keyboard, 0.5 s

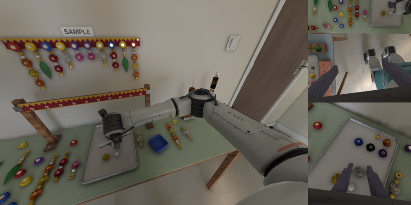R -203 460 336, -29 87 40, 81 0 58, 41. L -323 133 -32, 0 100 0, 90 0 43, 128. Head -26 33. Camera 510, 0 55 84, 100 0 0

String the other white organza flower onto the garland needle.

R> f24 x3
